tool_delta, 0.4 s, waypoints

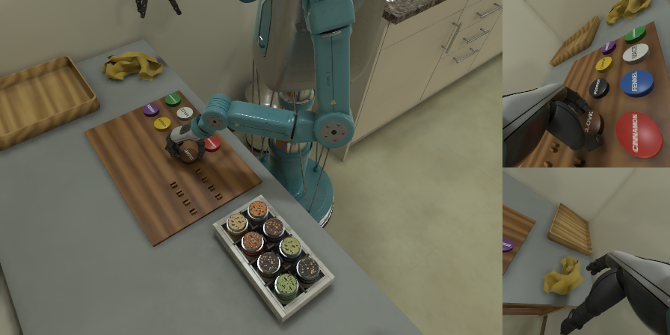R -297 632 1139, 0 100 0, -99 0 -12, 96, tips 15 -12 123, 21 106 124, 4 106 125. L -181 817 690, 0 100 0, 99 0 -16, 47, tips 15 -14 124, 21 -76 125, 4 -76 125. Base. Camera 841, 0 79 62, 100 0 0

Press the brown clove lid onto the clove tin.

L500500500500500500483t501480497i499511498m500508499 B500500500
